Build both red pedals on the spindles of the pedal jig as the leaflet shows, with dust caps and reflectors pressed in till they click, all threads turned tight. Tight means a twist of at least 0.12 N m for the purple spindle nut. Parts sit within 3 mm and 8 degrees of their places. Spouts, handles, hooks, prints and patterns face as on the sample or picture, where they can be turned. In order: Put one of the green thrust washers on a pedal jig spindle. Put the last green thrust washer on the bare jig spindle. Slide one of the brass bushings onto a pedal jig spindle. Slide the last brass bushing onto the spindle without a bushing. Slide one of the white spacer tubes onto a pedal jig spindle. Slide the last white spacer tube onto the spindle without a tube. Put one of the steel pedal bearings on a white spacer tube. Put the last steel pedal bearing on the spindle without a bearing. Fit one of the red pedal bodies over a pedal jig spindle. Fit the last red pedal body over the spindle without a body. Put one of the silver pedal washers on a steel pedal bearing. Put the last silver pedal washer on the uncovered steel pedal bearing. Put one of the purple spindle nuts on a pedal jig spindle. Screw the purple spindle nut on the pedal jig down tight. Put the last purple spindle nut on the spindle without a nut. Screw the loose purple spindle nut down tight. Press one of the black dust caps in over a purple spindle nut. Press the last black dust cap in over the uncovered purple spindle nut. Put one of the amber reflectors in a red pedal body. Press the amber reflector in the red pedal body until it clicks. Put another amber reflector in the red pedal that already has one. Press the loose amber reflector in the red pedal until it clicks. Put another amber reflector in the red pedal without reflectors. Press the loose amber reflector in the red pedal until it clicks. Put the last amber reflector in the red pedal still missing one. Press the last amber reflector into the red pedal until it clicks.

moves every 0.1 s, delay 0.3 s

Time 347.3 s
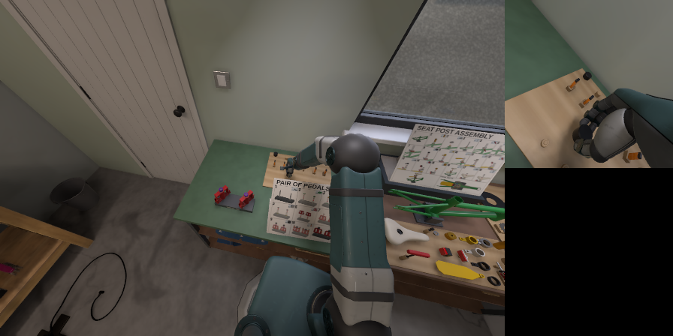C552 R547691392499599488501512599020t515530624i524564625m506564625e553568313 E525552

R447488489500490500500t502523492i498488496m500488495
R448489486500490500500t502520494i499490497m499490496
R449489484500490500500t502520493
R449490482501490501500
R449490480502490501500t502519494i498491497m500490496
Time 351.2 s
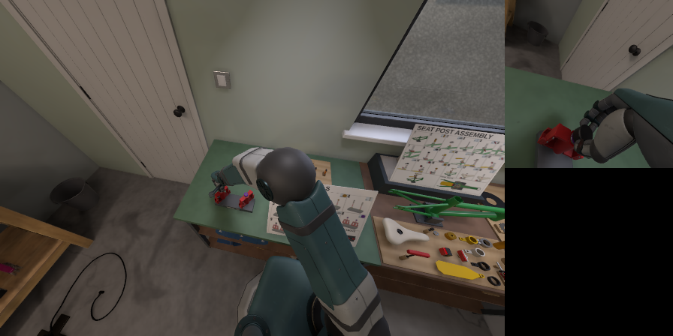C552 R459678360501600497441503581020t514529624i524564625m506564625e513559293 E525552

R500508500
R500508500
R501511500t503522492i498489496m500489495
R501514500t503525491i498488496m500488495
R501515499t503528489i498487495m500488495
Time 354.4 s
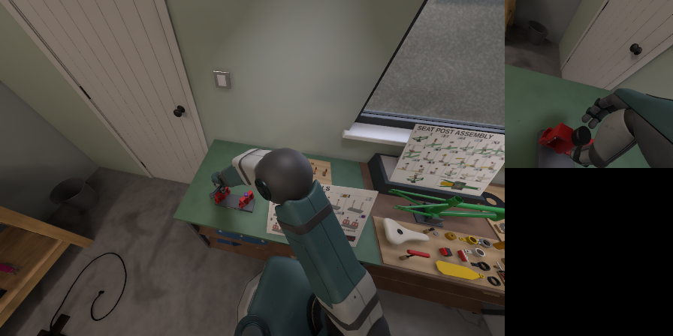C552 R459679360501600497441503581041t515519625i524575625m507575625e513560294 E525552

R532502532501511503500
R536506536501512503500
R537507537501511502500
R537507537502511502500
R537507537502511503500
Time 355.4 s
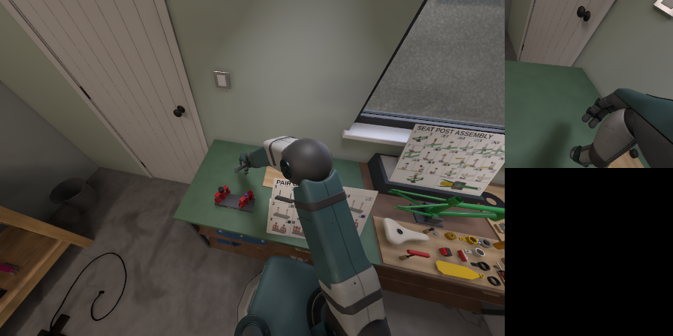C552 R489680393492600501473497596041t515519625i524575625m507575625e526565306 E525552

R536509537503509502500
R536510537503509502500
R536511536503509503500
R537512535503509503500
R537512533503509503500
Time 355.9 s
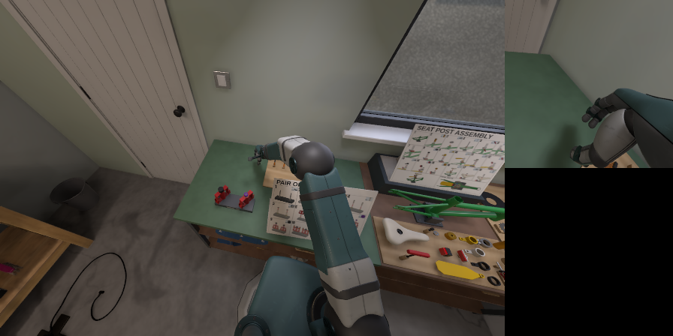C552 R507685414488599506492492599041t515519625i524575625m507575625e534577316 E525552

R538513531503508502500
R539515530503508502500
R538515528504508503500
R536514525504508502500
R529511520503506502500
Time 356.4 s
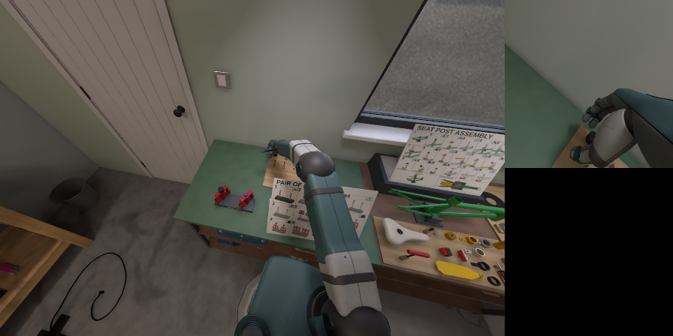C552 R527692433485598513509488599041t515519625i524575625m507575625e542593324 E525552

R520508514502504501500
R510504507
hold
hold
hold
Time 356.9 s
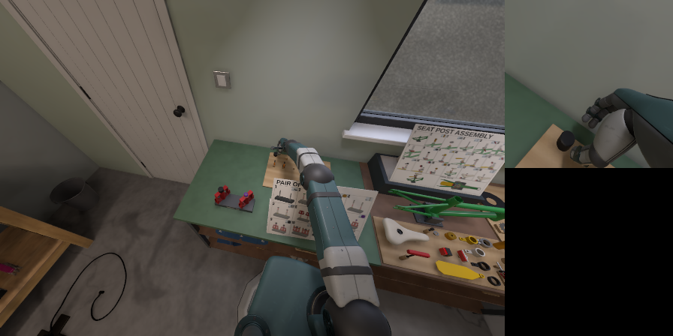C552 R541698444483597519520485597041t515519625i524575625m507575625e549611327 E525552

R501500500
hold
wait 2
R492506501500499500500
R486513502500498500500
R488516502
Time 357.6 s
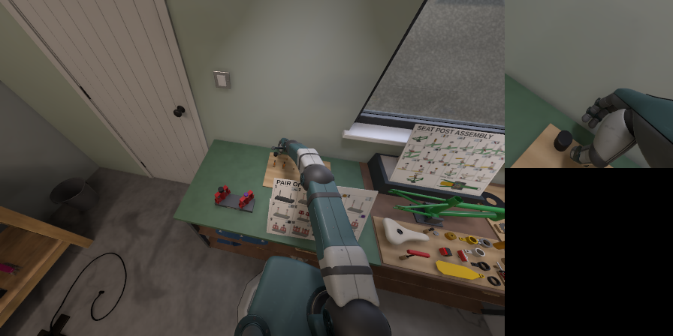C552 R542699444483597519520484597041t515519625i524575625m507575625e550612328 E525552

R493514502
R497512501
R499511500500500500500
hold
R500501500
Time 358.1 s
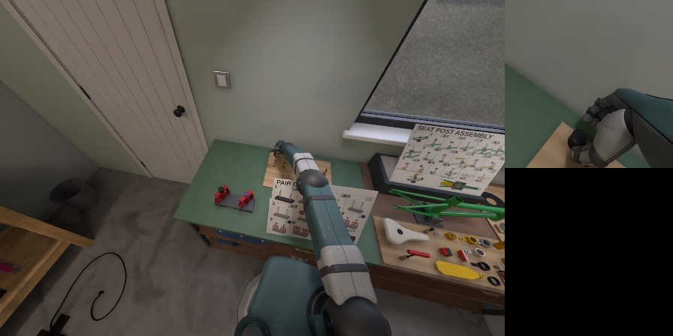C552 R537705445483597519518485597041t515519625i524575625m507575625e548620327 E525552

hold
hold
Rt500506500i500495500m500496500
hold
R500501500i500495500m500496500
Rt500505500i500495500m500496500
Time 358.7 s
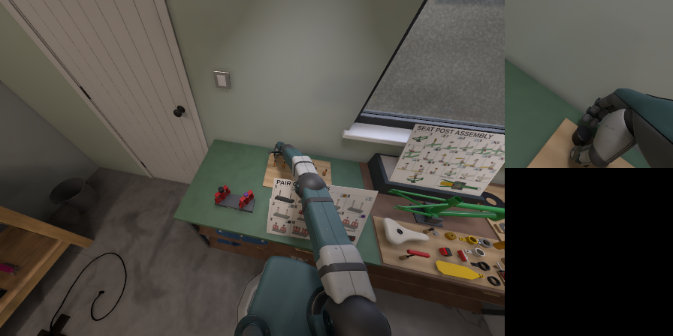C552 R537707445482597519518485597041t515519625i524575625m507575625e548623327 E525552

Rt500505500i500495500m500496500
Ri500495500m500496500
Rt500505500i500495500m500496500
Rt500500499i499500500m500496500
Ri500501500m500496501
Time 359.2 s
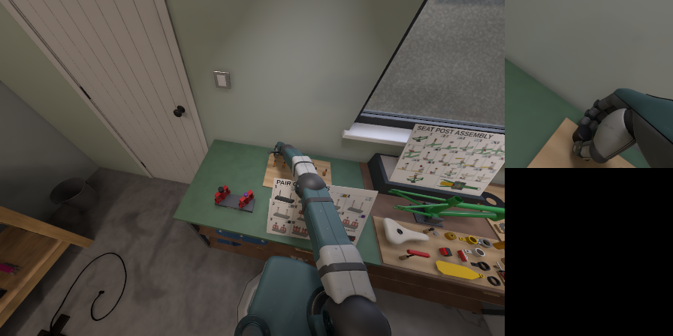C552 R537708445482597519518485597026t515527625i524567625m507568625e548624327 E525552

Rt500503499i500498499m499500500
Rt501510498i500494499m499498499
Rt501516496i499491498m500496497
Rm500495497
Rm500495498
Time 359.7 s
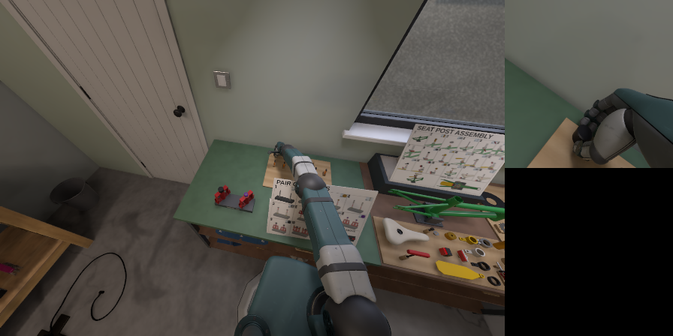C552 R537708445482597519518485597023t515527624i524566625m506565626e548624327 E525552

Rt502513497
hold
Rt502514497i498492498m500494498
R500495500t502514496
R500486500i498491498
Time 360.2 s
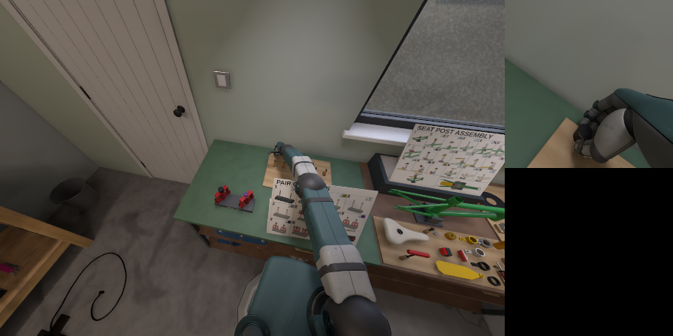C552 R537708445482597519518485597020t514530624i524565626m506565625e548624327 E525552

R499479499t502515496
R498477496i499491497
R492478489500498500500m500493498
R484479478499497499500t502516495i499490497
R478480469498496499500t503517495
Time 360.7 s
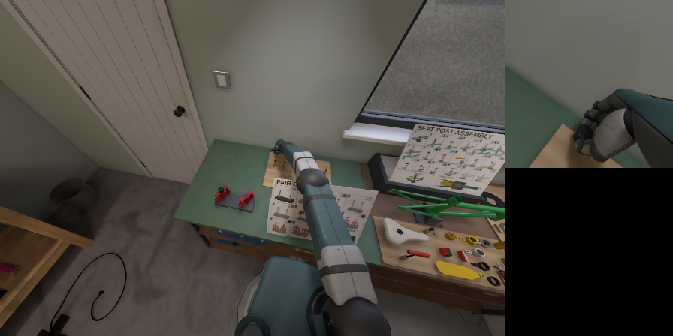C552 R537701445482597519518484597020t514530624i524565626m506565625e548617328 E525552

R474480463498495499500t503518494
R471481460498494499500m499493497
R470481460498494499500i498490497
R469481460498494499500
R470480460498494499500
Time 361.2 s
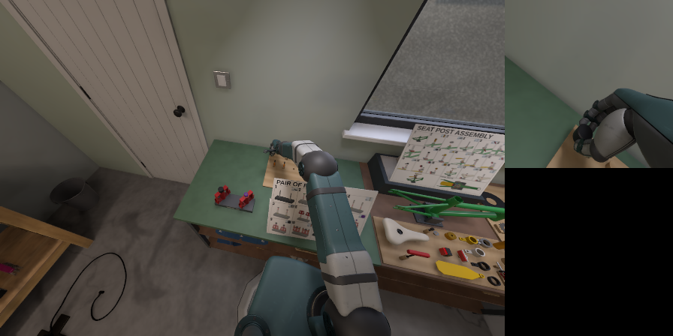C552 R526690430483597516511485598020t515530624i525564625m507565625e544592324 E525552

R470481459498493499500
R470481459498493499500
R470482459498493499500
R470483458498493499500
R472484457498493499500
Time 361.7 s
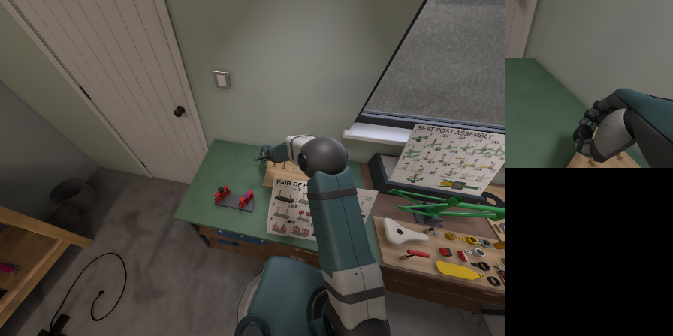C552 R511679407483598512499487599019t515530624i524564626m506564625e537571314 E525552

R474485456499493500500
R478490453500494500500
R484496450501495501500
R490502448502496502500
R496508449503497503500
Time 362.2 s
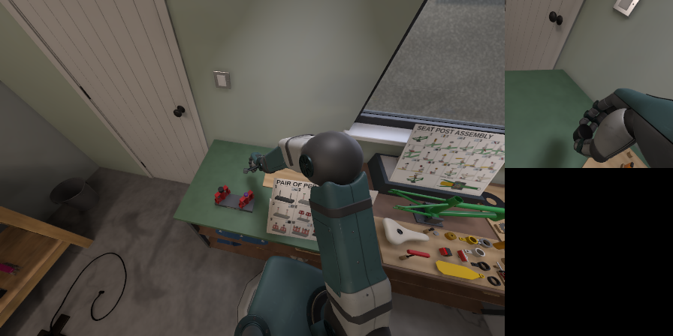C552 R497671383483598509486489598019t515530624i524564626m506564625e533555300 E525552

R500510456503499503500
R501508467502499503500
R501505480501500502500
hold
R499501499
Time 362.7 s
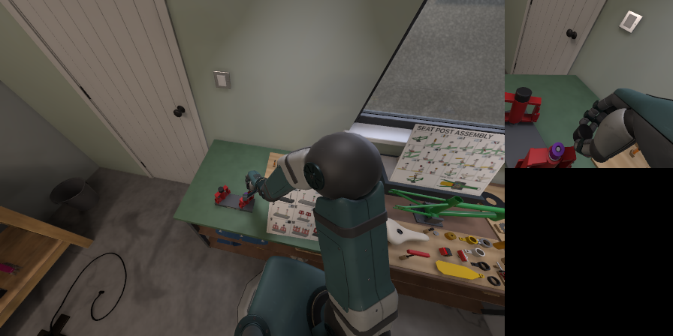C552 R495673358477597513481483597019t515530624i524564626m506564625e531548290 E525552

hold
hold
hold
hold
hold
R495502499497499499500
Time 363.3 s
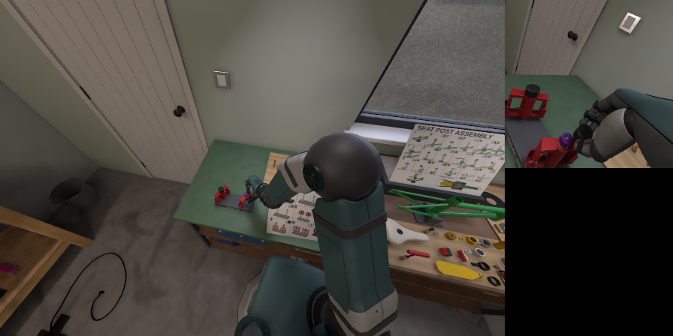C552 R495674354476596513481482597019t515530624i524564626m506564625e530548290 E525552

R490505498495498498500
R490506497495498498500t502517495i498489497
R492506497495498498500
R495505498497499499500
R498503499
R500501500
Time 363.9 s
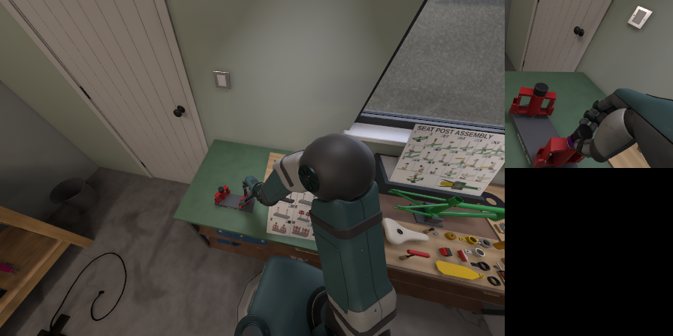C552 R492676353478597506478489597019t515530624i524564626m506564625e529548290 E525552

R500501500
R500501501
R500501501
hold
R501501499
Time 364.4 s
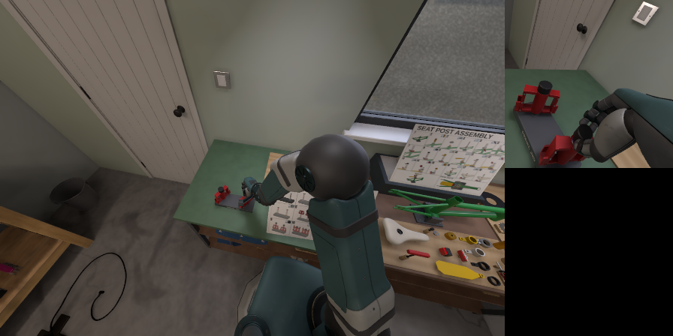C552 R491678353479598504478491597019t515530624i524564626m506564625e528549291 E525552

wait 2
R500500500
hold
Rt502521493i497487495m501492497
R500503500t503527490i497484494m500489496
R500507500t503528489i497483494m500488495
R500509500
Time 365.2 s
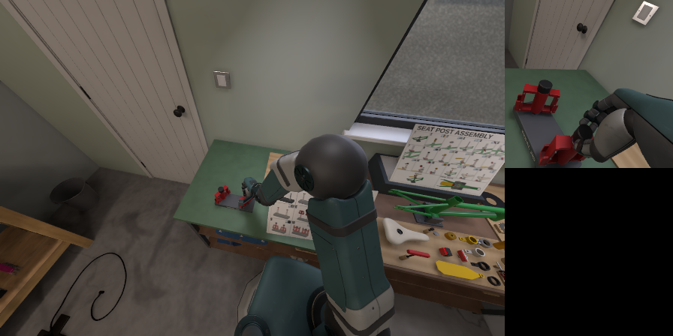C552 R491678353479598505478491597019t515530624i524564626m506564625e528550291 E525552

R500509500
R500509500
R501510499
R501513499
R500515499t504528489i498485495
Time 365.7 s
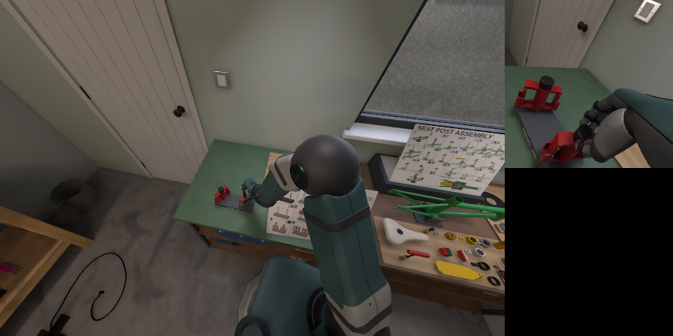C552 R491681353479598505478490597019t514530624i524564625m506564624e527552293 E525552

R500514499
R501512499
R500509499
R500505499
R500501499
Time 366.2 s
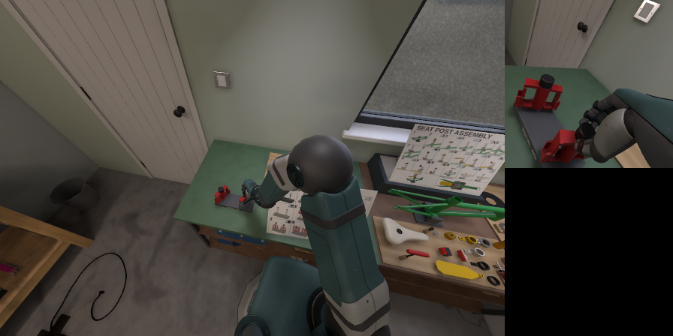C552 R490683354478597506478489597019t515530624i525563625m507565623e525554296 E525552

R500498499
R500498499
hold
hold
hold
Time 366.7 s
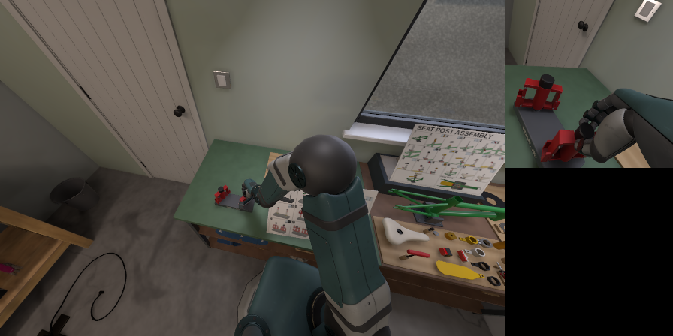C552 R491682353479598505478491597019t514530624i525564625m507565624e526552294 E525552

R500499500
hold
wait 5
R500496500
R500493500
R500494500
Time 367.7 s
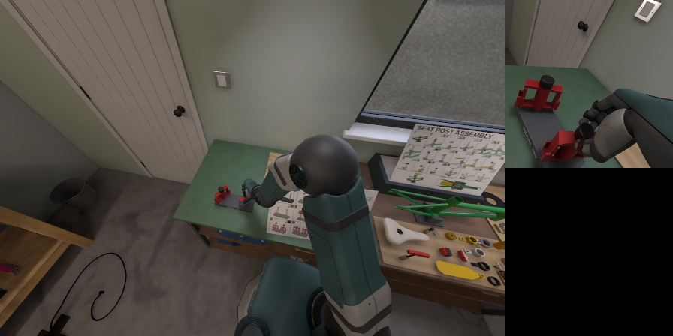C552 R491682353479598505478491597019t514530624i525564625m507565624e526552293 E525552

R500497500
R500502500
R500505500
R500506500
R500505500
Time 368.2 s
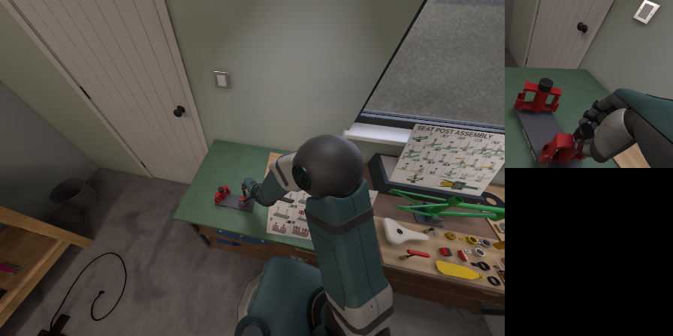C552 R491680353479598504478491597019t514530624i525564625m507565624e527551292 E525552

hold
R501501500
hold
hold
Rt503522492i497489496m499490496
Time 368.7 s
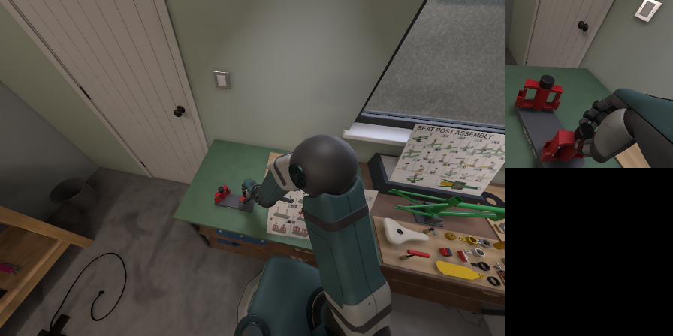C552 R491682353479598504478491597019t514530624i525564625m507565624e526552294 E525552

Rt501508498i499496499m500497499
Rt500499500i500501500m500501500
Rt500497500i501503500m501503500
Rt500495500i500505500m500505500
Rt501490500i499510500m500511501
Rm500509501
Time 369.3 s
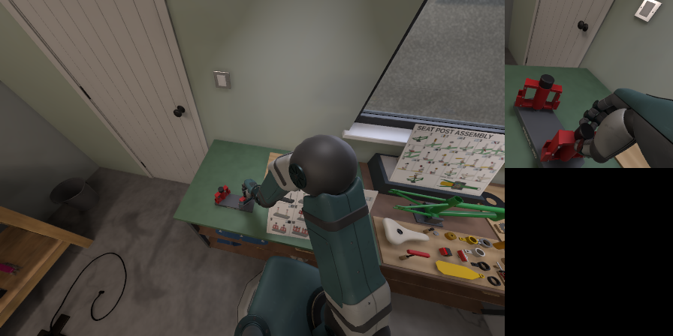C552 R491682353479598505478491597021t514529624i525565625m506565624e526552294 E525552

Rt501495500i499505500m500504501
hold
Ri500499500
hold
hold
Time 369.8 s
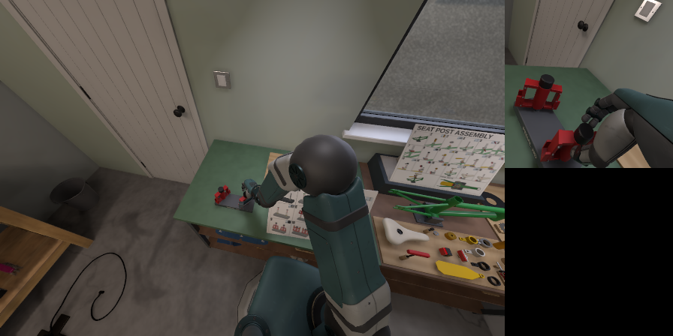C552 R491682353479598505478491597041t515519624i524575626m507575626e526552294 E525552

R500491500
R500484499500499499500
R501485496499496496500
R502490493497492492500
R502495492496489489500
R502497492496488488500
R503500493497489490500
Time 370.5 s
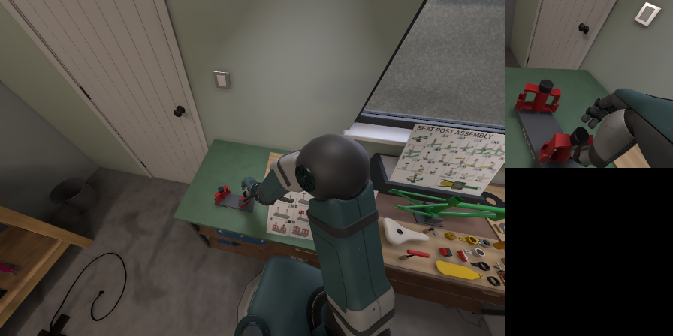C552 R491677352481598504475492596040t515519624i524574625m507575626e528549290 E525552

R502503494497491492500
R501505496498495495500
R500508499
R500510499
R501513498
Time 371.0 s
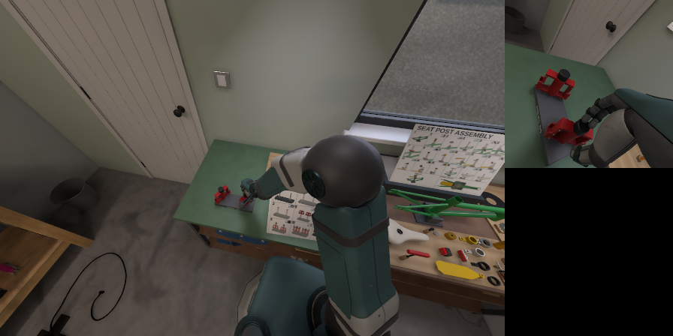C552 R493676348501600496456504590040t515519624i524574625m507575626e529546287 E525552

R502516498i500502500
R502518498i500503501
R502518497i500504501m500504501
Ri500505502m500505502
R503512497i500506502
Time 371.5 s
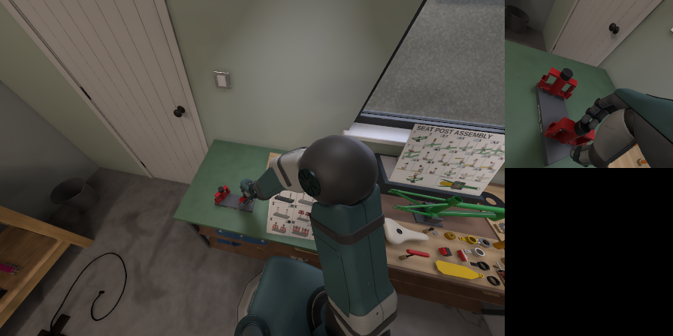C552 R493678349501600498455502589037t515519624i524571624m506572624e528547289 E525552

R503506497i500507503m500506503
R503500498
R502494499i500505502m501504502
R501489500498500499500
R501486500i500499499m500499499
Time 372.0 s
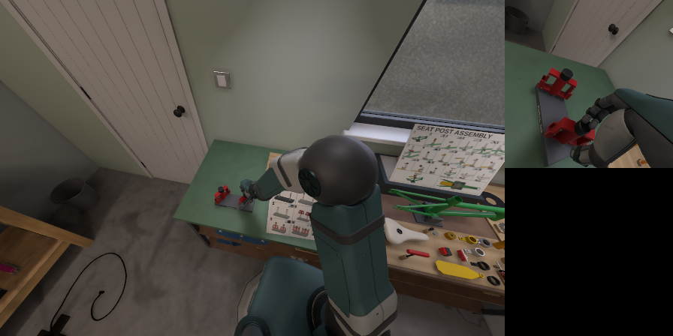C552 R493677348501600498455502589039t515519624i524573625m506574625e528547288 E525552

R501488500i500497499m500497499
R500492500i500497499
hold
R500499500i500499500
Ri500499500
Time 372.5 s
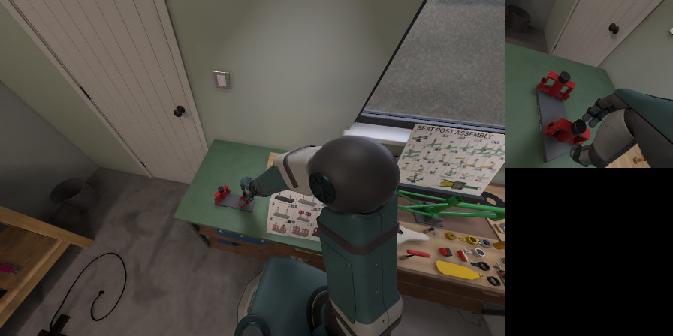C552 R494672347502600495455505589042t515519624i524576626m507576626e530544284 E525552

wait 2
Rt500499500i500501500m500499499
Rt500493501i499509501m499490495
Rt500482501i496521501m498478480
Rt500473500i495527499m499471461
Rt500475498i494522497m501480456
Ri495512497m501492471
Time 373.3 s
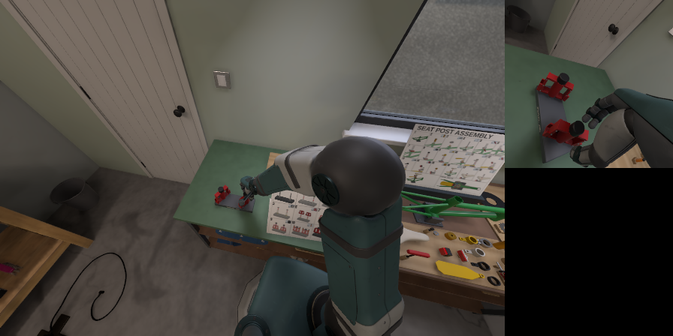C552 R493671347502600495455505589041t515518624i523576626m506572624e531543283 E525552

hold
Rm500500496
hold
R503499505500501500500t500511501i499489501
R509497515499503499500i499487501
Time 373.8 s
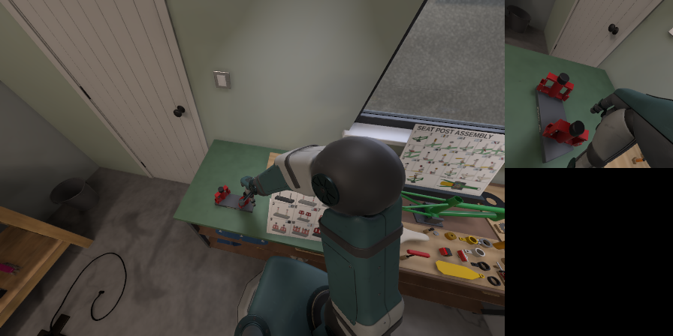C552 R493671347502600495455505589071t515488623i516605624m506544577e531543283 E525552

R517495526498505498500t500515501i500487501
R524493536498506498500t500512500i500489500
R530492540499507498500t500512500i500488500
R534493540499508498500t500513500i500489500
R538495538499508498500t500512500i500489500
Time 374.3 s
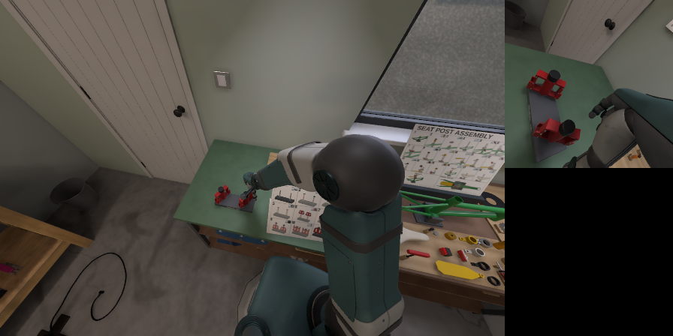C552 R497670354504600493458508591054t515499624i515592625m506544574e532544285 E525552

R542498534499508499500t500511500i500488500
R546501530500509499500t500509500i500488500
R550504524501509499500t500509500i500494500
R551506520502509499500t500500499i500496499
R552508518502509499500t501510498i502487497m500500498
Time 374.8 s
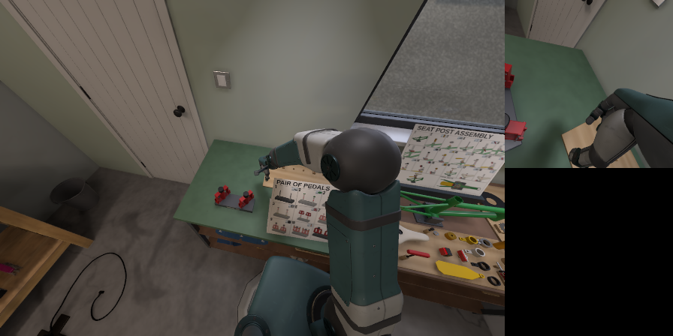C552 R515667374505599490473511595027t515517624i515575626m506544574e539548293 E525552

R552509517502508499500t500502499i500496499m500499500
R552511515503508499500t501513497i501488497m500500498
R552512513503508499500t500499501i499506501m500500501
R552513512503507498500t500505499i500496499m500500499
R551514512503507498500t499495502i499508502m500500501
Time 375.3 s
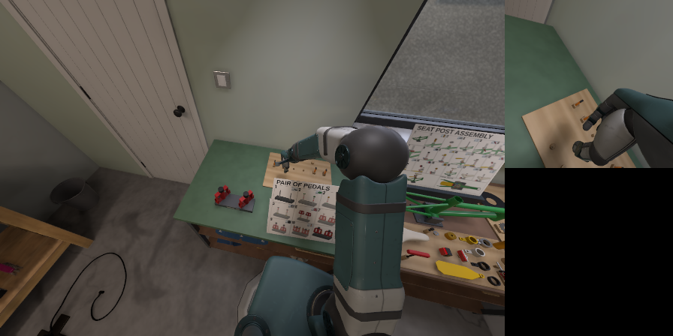C552 R542671386505599491489510599010t516528623i516561624m506544573e549553300 E525552

R551514512503507498500m500500501
R551514512503507498500
R551515512503507498500
R551516512503506498500
R550515512503506497500
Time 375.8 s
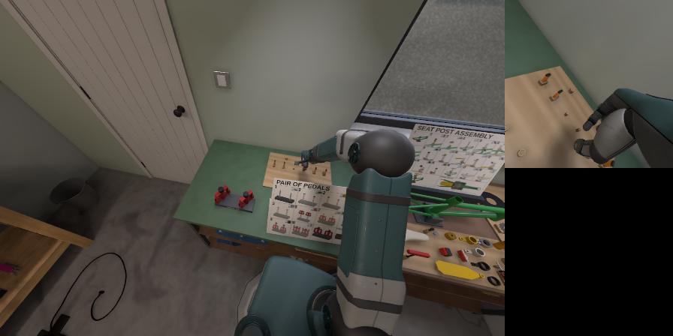C552 R569678394507600495504505600010t515529624i515564625m506544574e560560307 E525552

R549515511503505497500
R548515511503505497500
R542513510502505498500
R532510507502503498500
R519506504
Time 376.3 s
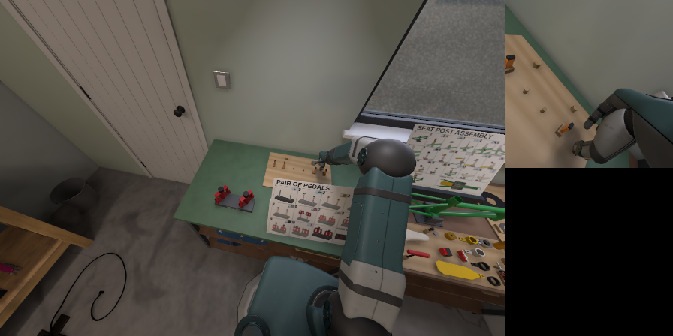C552 R596686401510599499516499599013t515527624i515566625m506544574e572572313 E525552

R508502501501501499500
R502500500
hold
hold
hold
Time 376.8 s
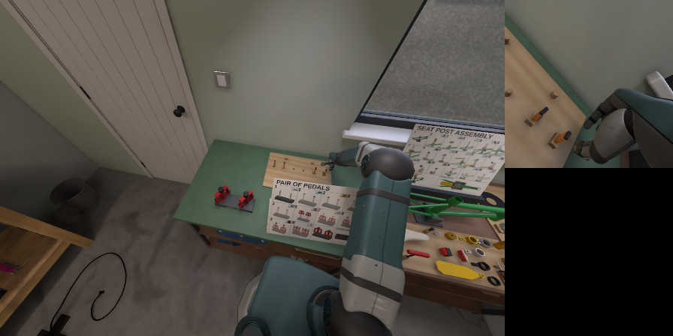C552 R611691405513599501521496598013t515527624i515566625m506544574e579580315 E525552

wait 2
R496507501500499500500
R492514502
R494515502500499500500
R497512500
R498511499
R499509500
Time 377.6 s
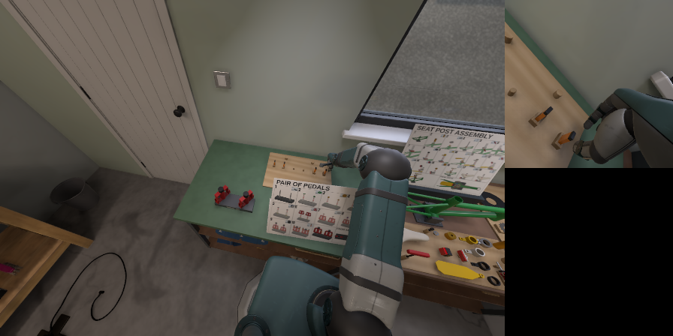C552 R609694405513599502520496598013t515527624i515566625m506544574e578581316 E525552

R500506500
hold
hold
hold
Rt500506500i500496500
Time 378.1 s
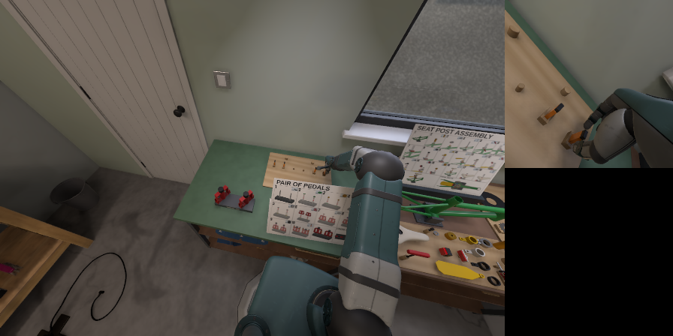C552 R608699405513599501519496598013t515527624i515566625m506544574e579585317 E525552

hold
Ri500495500
Rt500505500i500495500
Rt500504500i500495500
Rt500504500i500495500
Rt500502499i500497499
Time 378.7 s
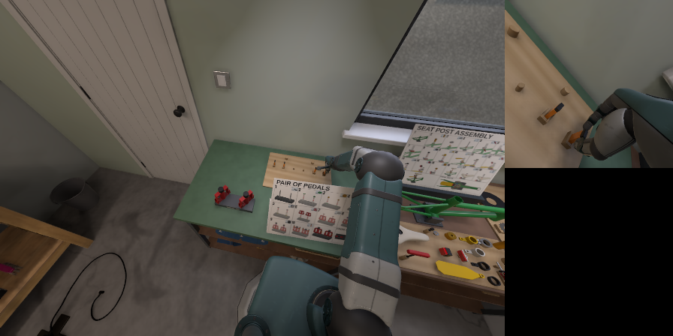C552 R608699405513599502519496598006t515532624i515563625m506544574e579585317 E525552

Rt501506498i501494498m500500498
Rt501510496i502490496m500500497
hold
Rt501511497i501490497m500500497
Rm500500497
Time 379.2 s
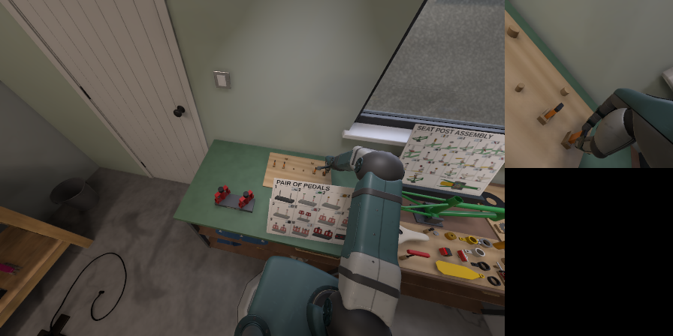C552 R608699405513599502519496598003t515534625i516559626m506544574e579585317 E525552

Rm500500497
Ri502490497m500500497
hold
R500495500m500500497
R500486500
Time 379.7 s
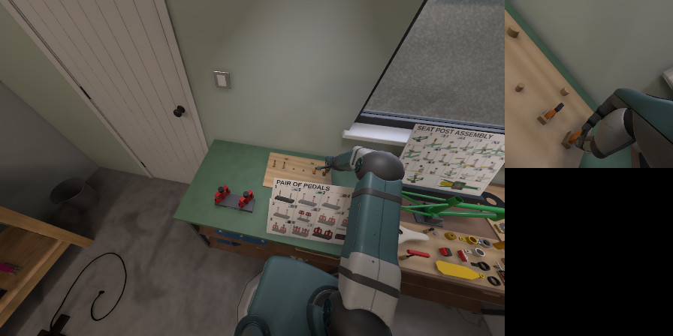C552 R608699405513599502519496598002t515535624i516559626m506544569e579585317 E525552

R498479500m500500497
R496478499
R488478496499498500500m500500497
R475478492499496500500
R463478489500495500500
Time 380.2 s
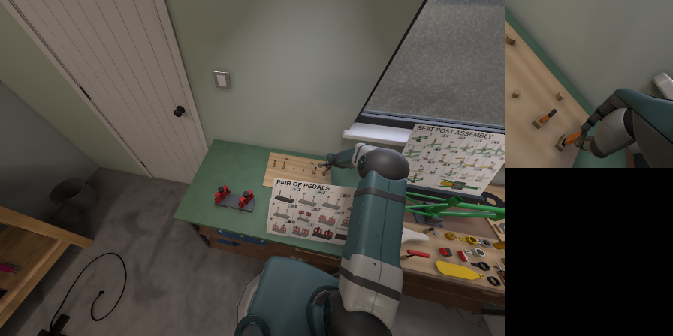C552 R608693406513599502519496598002t515535624i516559626m506544565e578581316 E525552

R457478488500494501500
R454479487500494501500
R453479486500493501500
R452479486499492500500
R451479486499492500500
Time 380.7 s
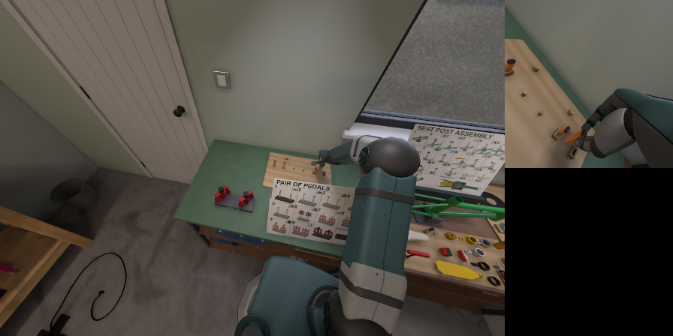C552 R591681400512599503511496599002t515535624i516559626m506544563e570568311 E525552

R451479486500492501500
R452480486500492501500
R451480485500491500500
R451481485500491500500
R451482484500491500500
